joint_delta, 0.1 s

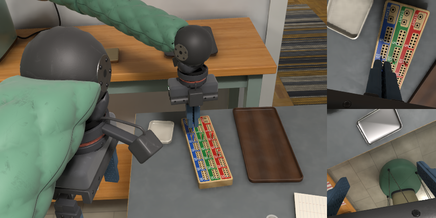R joints 74 21 -80 111 -103 99 -92, 635 95 246, 0 0 -100, 0 -100 0, 110. L joints 47 67 -60 100 72 -82 138, 713 514 79, 0 0 -100, 95 30 0, 3. Torso joints 776. Camera 798 -200 626, -18 80 -57, 98 18 -5

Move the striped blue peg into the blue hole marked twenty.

R500500500501500500501500 L504461498501480484532497
